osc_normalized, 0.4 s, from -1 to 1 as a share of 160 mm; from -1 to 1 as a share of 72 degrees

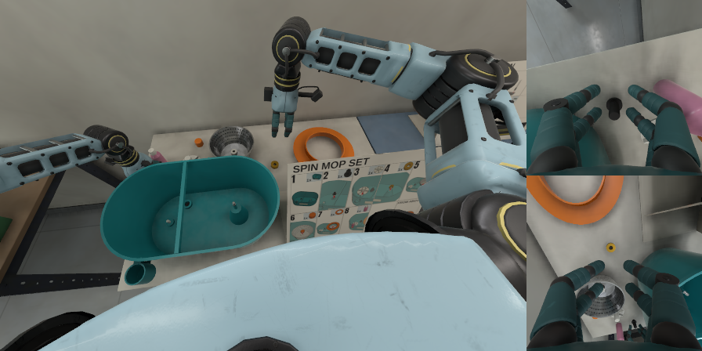R 466 -179 211, -7 4 -100, -93 36 8, 24, tips 19 -20 131, 19 20 131, -19 24 131, -19 -24 131. L 512 280 38, 0 0 -100, 92 -38 0, 36, tips 19 26 131, 19 -26 131, -19 -26 131, -19 26 131. Base. Camera 117 -18 612, 45 -14 -88, -29 -96 0

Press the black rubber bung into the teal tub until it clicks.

[0.000, 0.000, 0.000, 0.000, 0.000, 0.000, 0.57, 0.000, 0.000, 0.000, 0.000, 0.000, 0.000, 0.000, 0.000, 0.000, 0.000, 0.000, 0.000, -0.001, -0.003, -0.036, 0.000, 0.000, 0.000, 0.36, 0.000, 0.000, 0.000, 0.000, 0.000, 0.000, 0.000, 0.000, 0.000, 0.000, 0.000, 0.000, 0.000, 0.000, 0.000]
